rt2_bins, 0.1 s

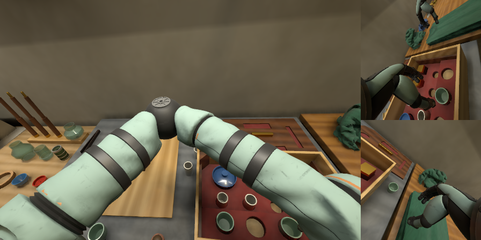R 521 -361 172, 0 -1 -100, 100 0 0, 46, tips 13 10 104, 18 69 105, 3 69 105. L 401 -123 156, -1 0 -100, -94 35 1, 54, tips 13 -6 105, 18 -72 105, 3 -73 105. Base. Head 25 28. Camera 195 39 535, 67 38 -63, 42 -90 -10

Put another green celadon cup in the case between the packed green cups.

0 128 128 128 128 128 128 110 128 128 128 128 128 128 128 128 128 128 128 128 128 128 128 85 128 128 128 128 128 128 128 128 128 125 122 134 128 128
